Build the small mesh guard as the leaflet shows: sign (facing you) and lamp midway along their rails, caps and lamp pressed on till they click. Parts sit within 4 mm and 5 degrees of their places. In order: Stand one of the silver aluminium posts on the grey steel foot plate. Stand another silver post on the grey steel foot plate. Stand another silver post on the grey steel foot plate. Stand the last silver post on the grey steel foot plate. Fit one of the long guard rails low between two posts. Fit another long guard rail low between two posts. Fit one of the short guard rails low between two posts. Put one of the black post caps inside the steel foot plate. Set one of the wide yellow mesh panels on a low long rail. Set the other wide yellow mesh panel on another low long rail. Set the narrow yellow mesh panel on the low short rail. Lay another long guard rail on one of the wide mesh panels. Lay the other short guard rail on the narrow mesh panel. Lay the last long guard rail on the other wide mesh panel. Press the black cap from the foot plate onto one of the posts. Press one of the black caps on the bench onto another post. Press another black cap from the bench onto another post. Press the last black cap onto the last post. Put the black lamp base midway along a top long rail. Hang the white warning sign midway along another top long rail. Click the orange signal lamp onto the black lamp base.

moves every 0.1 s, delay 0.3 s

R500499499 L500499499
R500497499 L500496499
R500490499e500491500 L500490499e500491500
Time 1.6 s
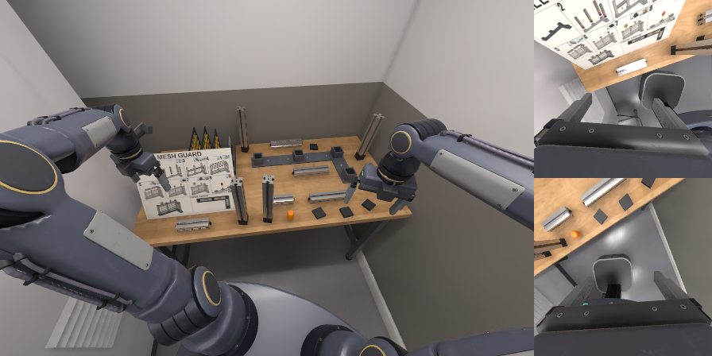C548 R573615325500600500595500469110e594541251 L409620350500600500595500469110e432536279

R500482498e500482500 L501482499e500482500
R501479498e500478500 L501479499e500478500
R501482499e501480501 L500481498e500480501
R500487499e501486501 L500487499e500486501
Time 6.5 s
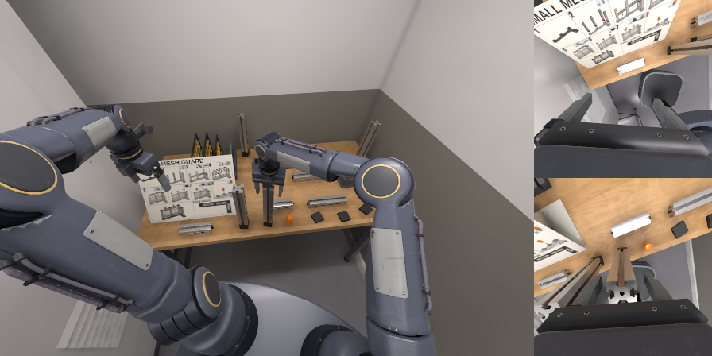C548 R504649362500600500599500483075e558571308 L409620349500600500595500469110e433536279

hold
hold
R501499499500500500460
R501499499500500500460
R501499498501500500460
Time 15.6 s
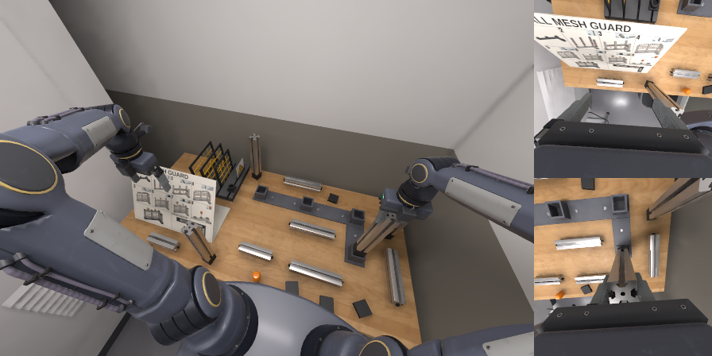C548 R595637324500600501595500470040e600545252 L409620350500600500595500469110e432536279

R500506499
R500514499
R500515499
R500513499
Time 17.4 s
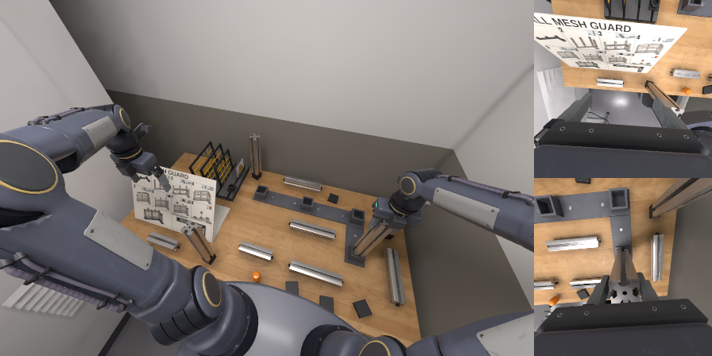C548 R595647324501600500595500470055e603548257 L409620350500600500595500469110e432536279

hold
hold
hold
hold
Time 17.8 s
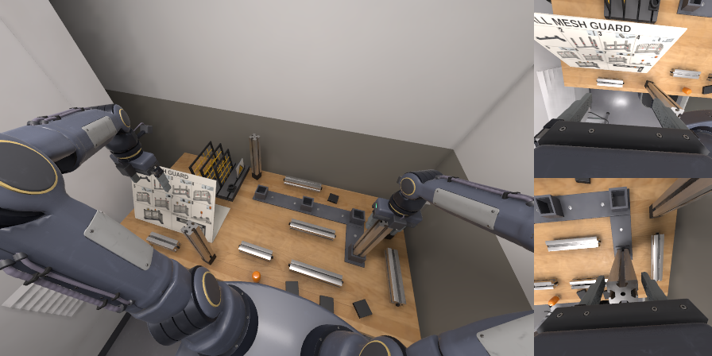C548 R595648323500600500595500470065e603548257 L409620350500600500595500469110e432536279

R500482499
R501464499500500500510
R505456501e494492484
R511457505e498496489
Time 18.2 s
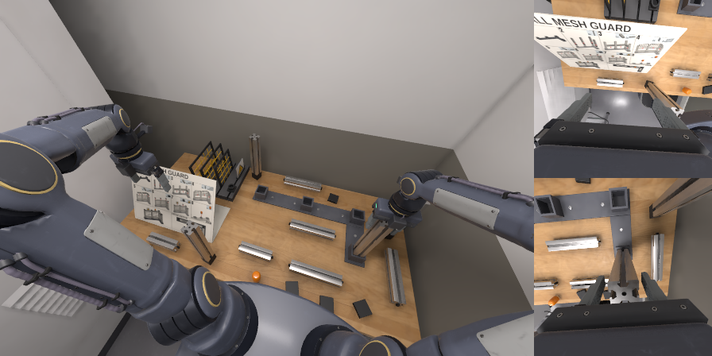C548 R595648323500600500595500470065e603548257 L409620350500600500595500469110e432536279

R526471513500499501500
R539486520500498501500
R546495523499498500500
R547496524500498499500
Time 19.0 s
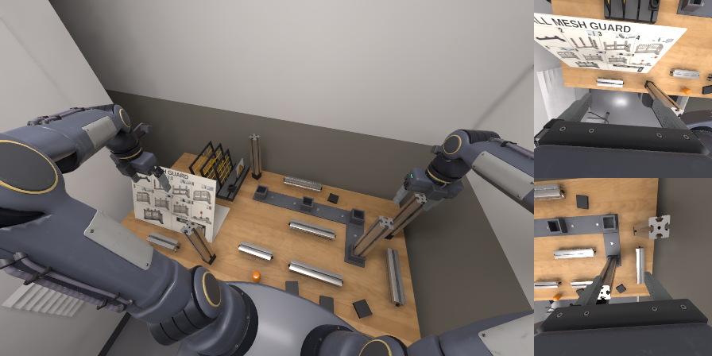C548 R616626335500600500596500473075e606550258 L409620350500600500595500469110e432536279

R527513514501499499500
R510520505501499499500
R502513500
hold
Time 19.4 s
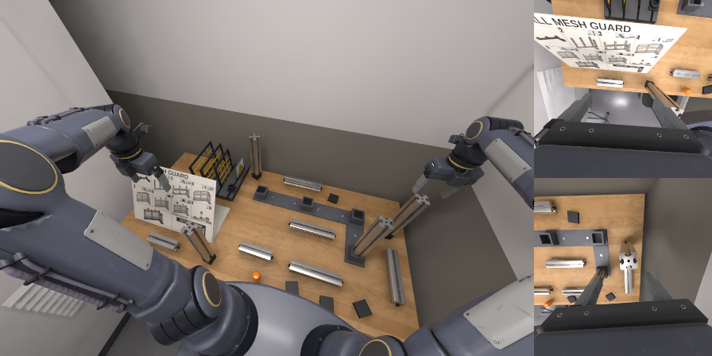C548 R635626345499600500597501476075e612561271 L409620350500600500595500469110e432536279

hold
hold
hold
R499512500
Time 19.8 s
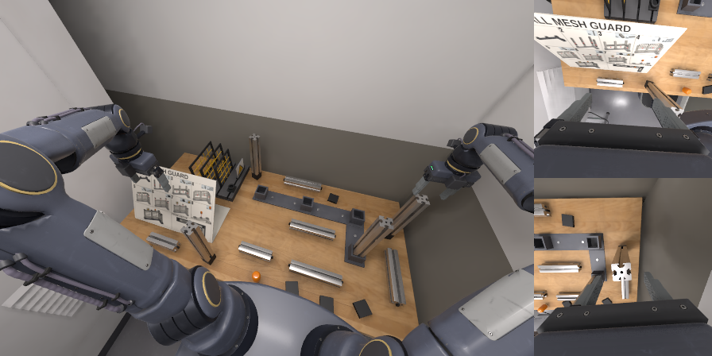C548 R638632347500600500597500476075e613564272 L409620349500600500595500469110e432536279

R498525501
R499531500
R500529499500501500500e508511503
R499525498
R499519499
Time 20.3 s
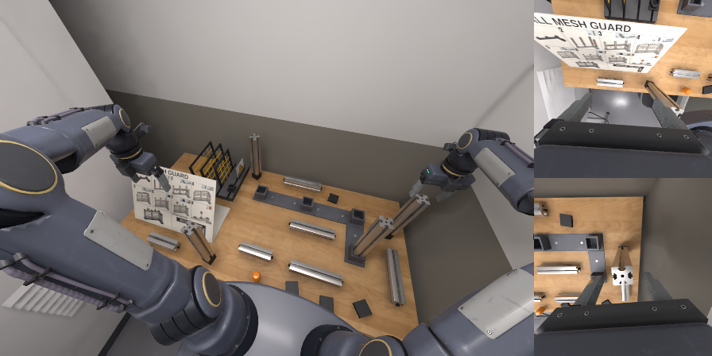C548 R638635347500600500597500477075e614566273 L409620350500600500595500469110e432536279

R499510499
R500503499
hold
R500499499500500500460
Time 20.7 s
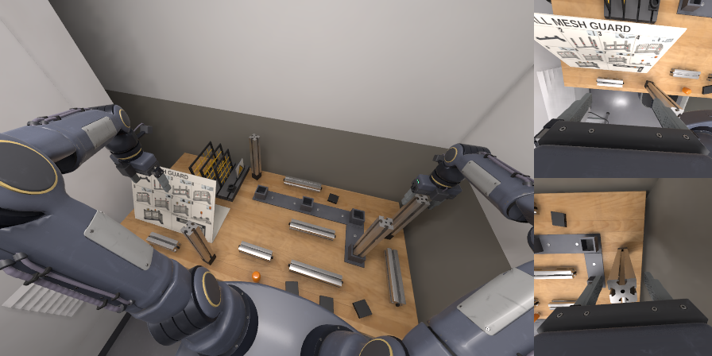C548 R638649347500600500597500476075e616569274 L409620349500600500595500469110e432536279

R500499499500500500460
R499499499500500500460
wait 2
R500499499500500500460
R500499499500500500460
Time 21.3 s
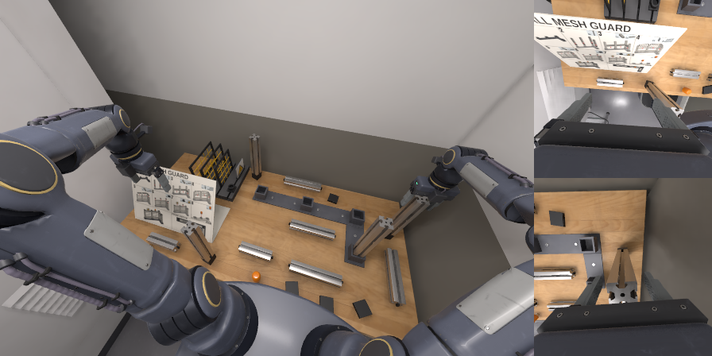C548 R638650347500600500597500476074e617570274 L409620349500600500595500469110e432536279

R500499499500500500490
R500499499500500500490
R500499499500500500490
hold
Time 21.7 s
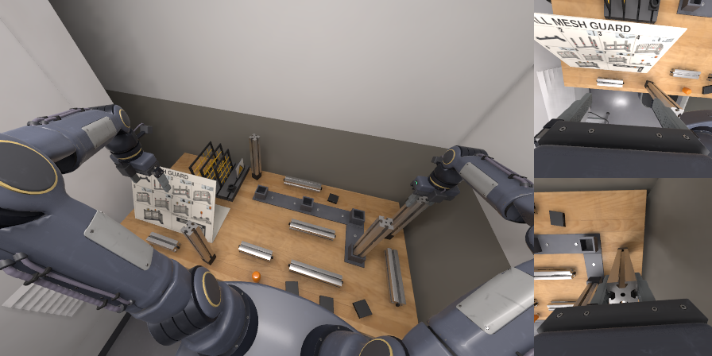C548 R638650347500600500597500476040e617570274 L409620349500600500595500469110e432536279

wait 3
R500484499
R498468500
R493457504
R486455508
R474465516501502500500
R464479523501503500500
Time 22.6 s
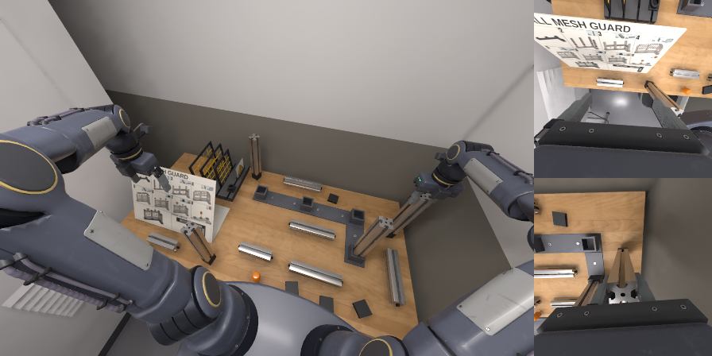C548 R637644347500600499597500476040e615568274 L409620349500600500595500469110e432536279

R460486526500503500500
R461488526500503500500
R463494524500503500500e486507521
R468502520
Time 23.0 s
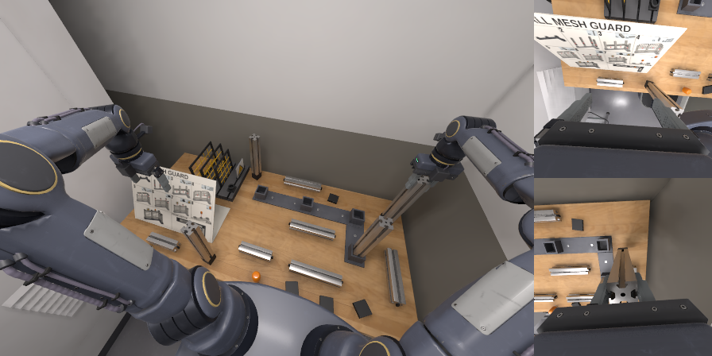C548 R627629354500600500596500473040e609564278 L409620349500600500595500469110e432536279

R481512511501501500500
R494518503
R500512498
R500503498
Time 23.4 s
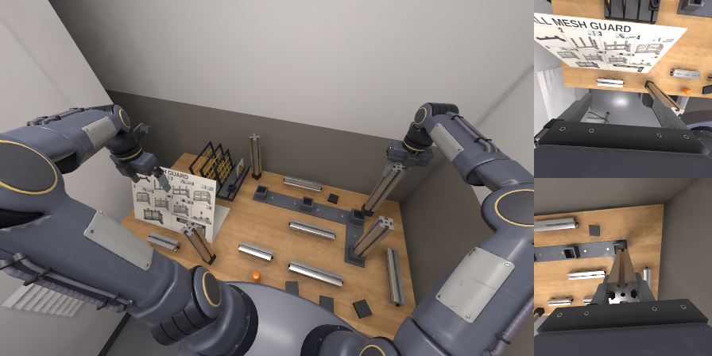C548 R613627364500600499595500470040e603566287 L409620349500600500595500469110e432536279

hold
hold
hold
hold
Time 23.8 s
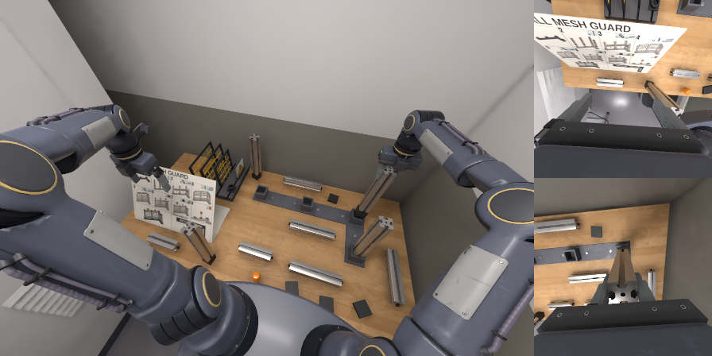C548 R610633366500600500595500469040e603567288 L409620349500600500595500469110e432536279

hold
R500502499
R499507499
R499510498
R500509498
R500505498
hold
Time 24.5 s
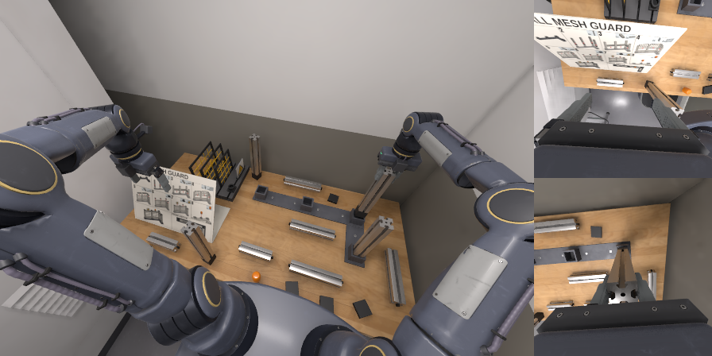C548 R610635366500600500595500469040e603568288 L409620349500600500595500469110e432536279

R500498499
hold
R500499499
R500506499
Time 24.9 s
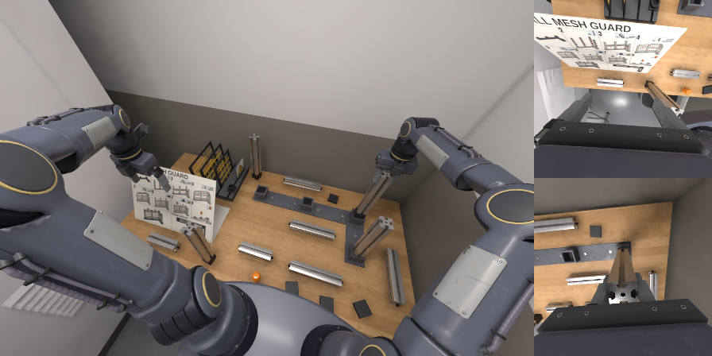C548 R609638366500600500595500469040e604568288 L409620349500600500595500469110e432536279

R500513499
R500515498
R500514498
R500511499
R500508499
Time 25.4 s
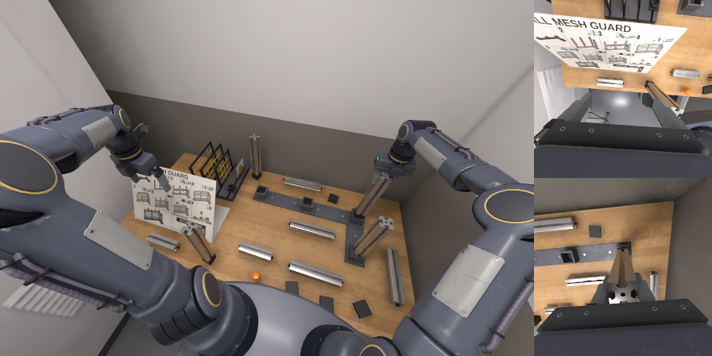C548 R609642366500600500595500469040e604569289 L409620349500600500595500469110e432536279

R500504499
hold
hold
hold
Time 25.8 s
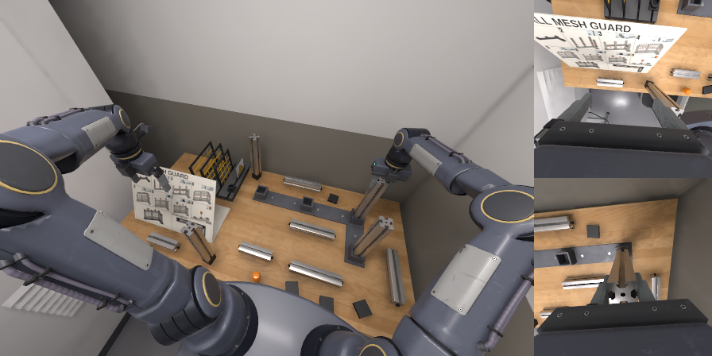C548 R609648366500600500595500469040e605571289 L409620349500600500595500469110e432536279

R500502498500500500525
hold
hold
hold
hold
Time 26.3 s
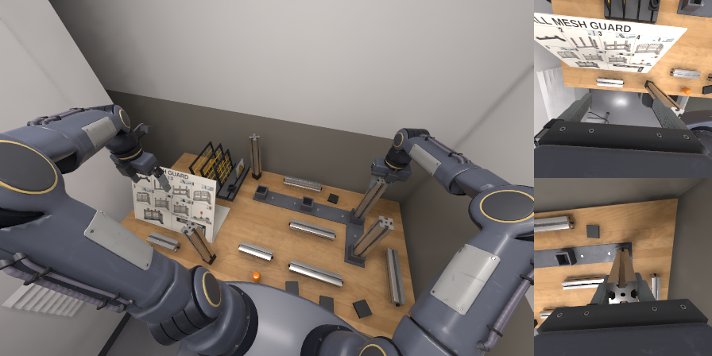C548 R609648366500600500595500469040e605571290 L409621349500600500595500469110e432536279

hold
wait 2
R500484499 L513501488500502500465
R500468499 L527502476500504500500
R500456497 L535503467500506500500
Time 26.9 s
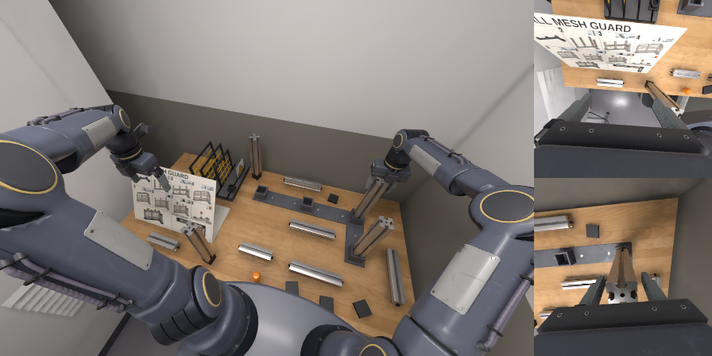C548 R609648366500600500595500469065e605571290 L409620349500600500595500469110e432536279

R497455494e495489494 L538504465500507500500
R489460485 L540504464500507500500
R481471473 L539504465500506499500
R475475466 L539507465500506499500
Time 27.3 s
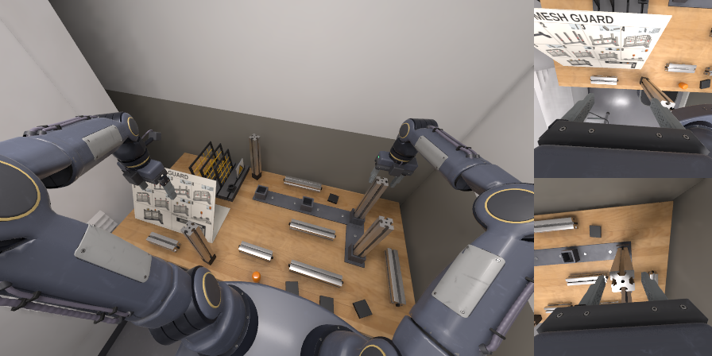C548 R609637366500600500595500469065e603567288 L419622341500600500593500464094e435534270

R474478465 L533511469500506500500
R473479465 L521517480
R473480466 L510521491499501499500
R477483471 L503515497
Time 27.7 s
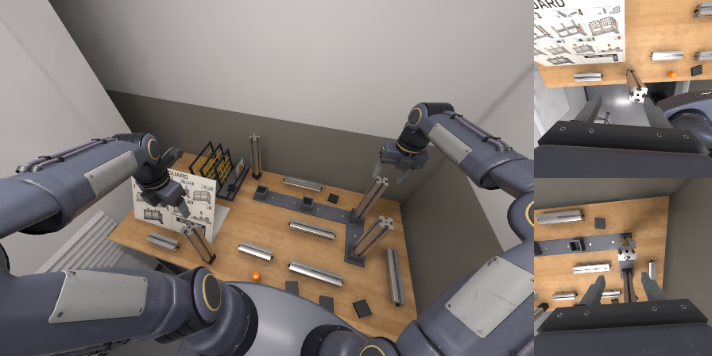C548 R602622356500600501595500469065e602557278 L436624326500600501589501455075e439535254

R483488478
R491493487 L499500499
hold
hold
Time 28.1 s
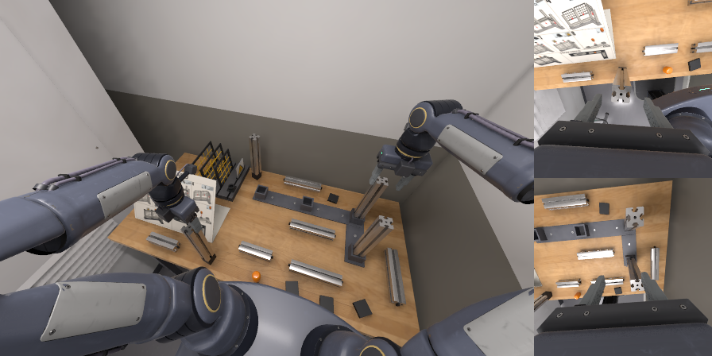C548 R591614343500600501595500469065e598547264 L442631321500600500588500452075e439535252

R500500499
hold
L500499499
hold
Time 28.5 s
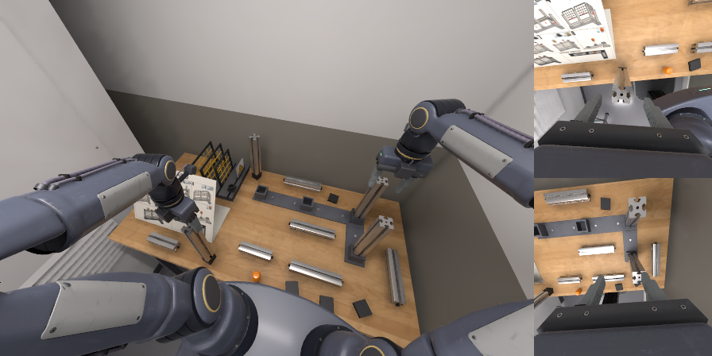C548 R589612340500600500595500469065e597546262 L442632321500600500588500452075e439535253

hold
hold
L499499498
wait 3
L499512500500501500500
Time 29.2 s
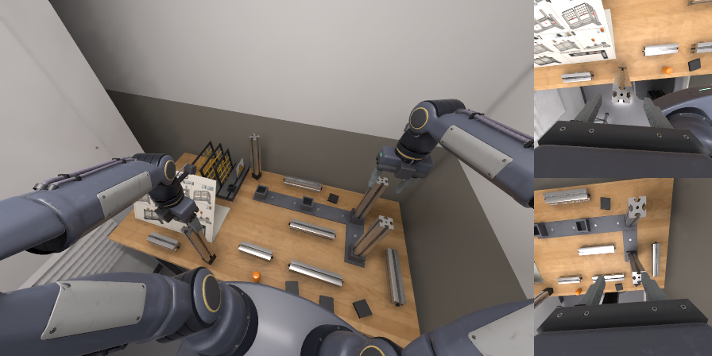C548 R589612340500600500595500469065e597546262 L442631321500600500588500452075e439535253

L498525501
L498531500
L499530499
L500525499
L500520499
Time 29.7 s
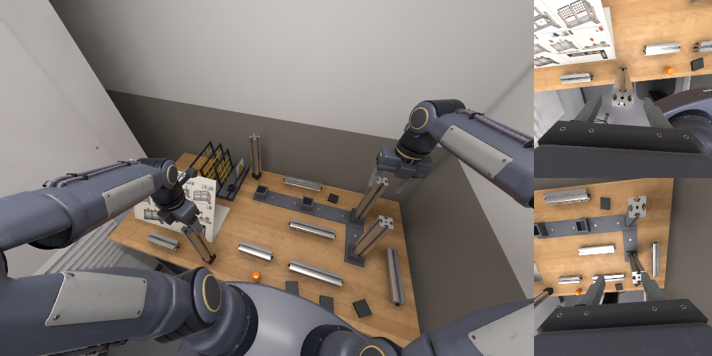C548 R589612340500600500595500469065e597546262 L441637321500600500587500451075e438534257

L500510499
hold
hold
L500499499501500500460
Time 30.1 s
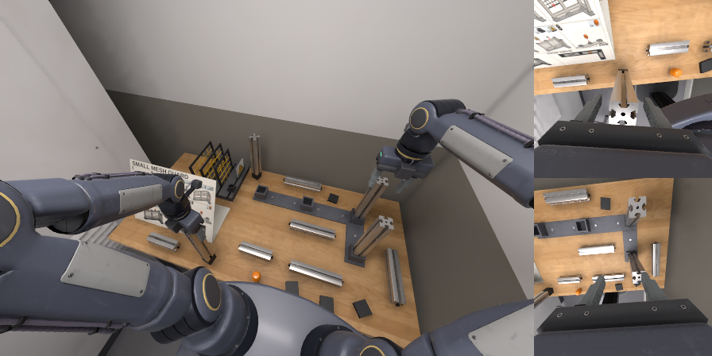C548 R589612339500600500595500469065e597546262 L441649321500600499587500451075e435534267

L500500499501500500460
L500500499500500500460
hold
hold
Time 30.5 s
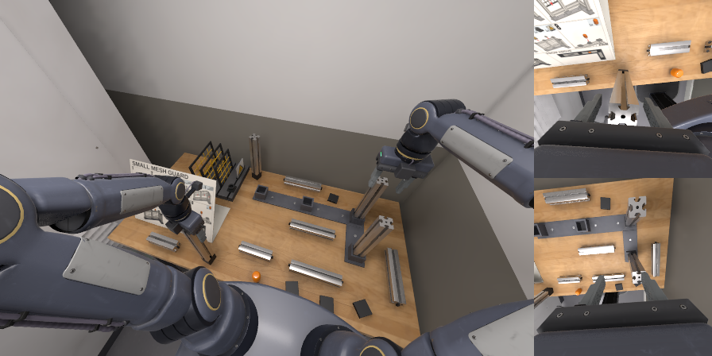C548 R589612339500600500595500469065e597546262 L441649321500600500587500451075e435534267

L500499499500500500460
L500499499500500500460
L500499499500500500490
L500499499500500500490
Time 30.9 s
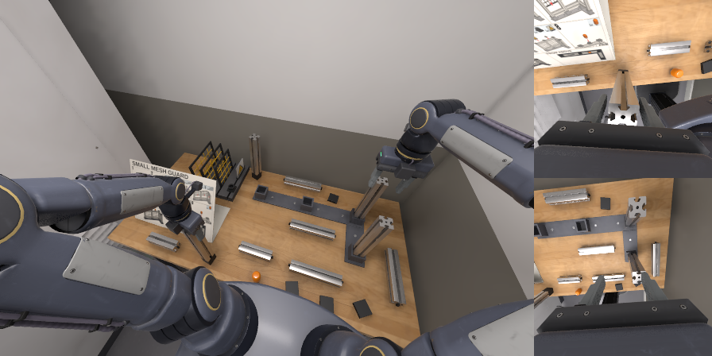C548 R589612339500600500595500469065e597546262 L441649321500600500587500451049e435534267

L500499499500500500490
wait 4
L500483500
L502466502
L508459512501499500500
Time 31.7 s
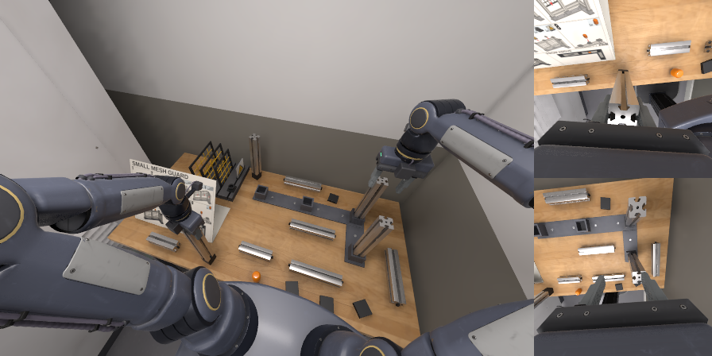C548 R589612339500600500595500469065e597546262 L441649321500600500587500452040e435534267

L515461522
L522472533501498500500
L527485540501497500500
L529492543501497500500
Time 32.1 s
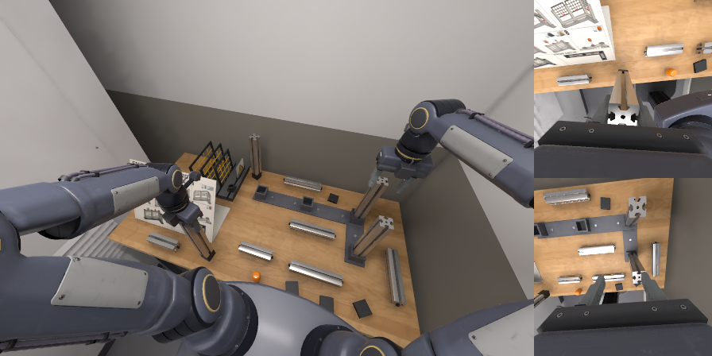C548 R589612339500600500595500469065e597546262 L443638324500600499588500452040e437534260

L529494543501497500500
L528494541500497499500
L528494541501497499500
L529494543501497500500
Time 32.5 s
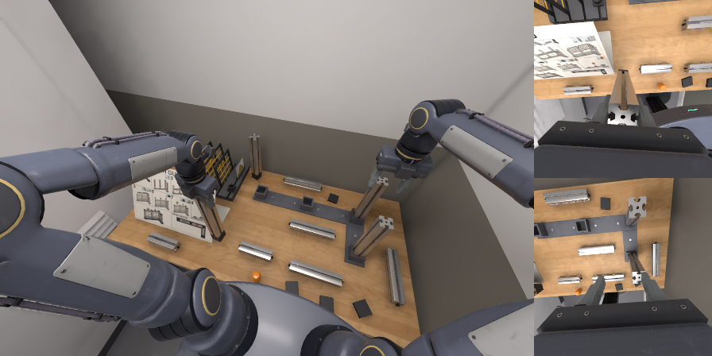C548 R589612339500600500595500469065e597546262 L454630340499600500589500455040e433535274

L529494541501498500500
L529494542501498499500e508517546
L529494543501497499500
L528494543500497499500
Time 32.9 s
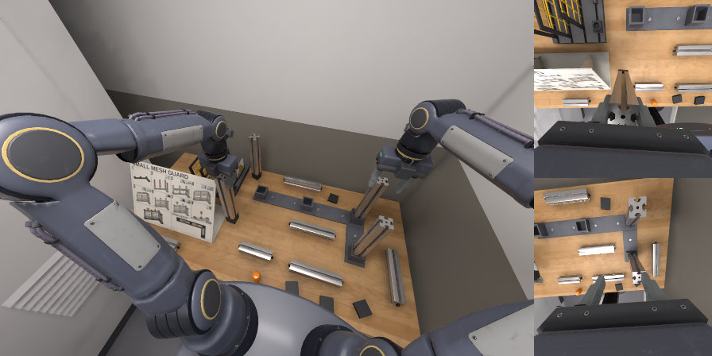C548 R589612339500600500595500469065e597545261 L466628359499600500592500460040e433540295

L529494542501497500500
L529494542501497500500
L529495542501497500500
L527499540501497499500
